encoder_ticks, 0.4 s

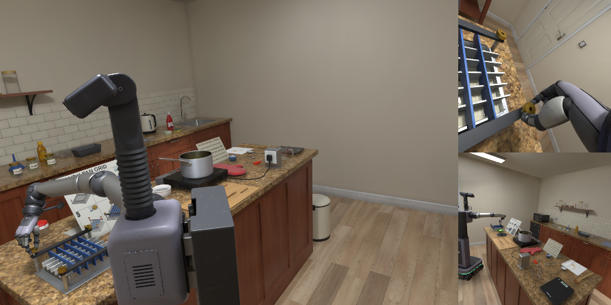R joints 104 58 59 47 -33 -84 -98, 524 -384 101, 2 1 -100, 20 98 1, 10, tips 13 24 104, 13 54 105, 5 38 53, -8 36 47. Torso joints 825. Base. Camera -100 666 657, -8 -96 -26, -99 11 -8
3226,2705,2721,2578,1668,1090,928,10,13,24,104,13,54,105,5,38,53,-8,36,47,825,0,0,2048

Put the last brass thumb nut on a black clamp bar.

3217,2704,2720,2579,1671,1097,922,0,14,35,101,15,43,102,5,37,54,-8,35,48,825,0,0,2048
